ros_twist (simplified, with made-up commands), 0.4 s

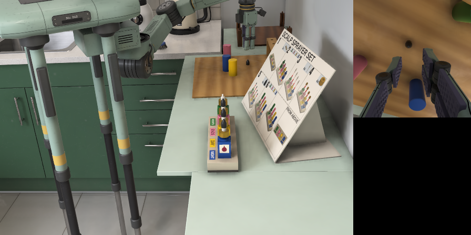R 737 14 1005, -1 -1 -100, -7 -100 1, 30. Base. Camera -245 -1577 1585, 33 83 -44, 91 -40 -7

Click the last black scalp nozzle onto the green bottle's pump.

twist: {linear: {x: 0.007, y: 0.010, z: -0.002}, angular: {x: 0.01, y: 0.00, z: 0.02}}
gripper: {position: 0.030}
cmd_vel: {linear: {x: 0.000, y: 0.000}, angular: {z: 0.000}}
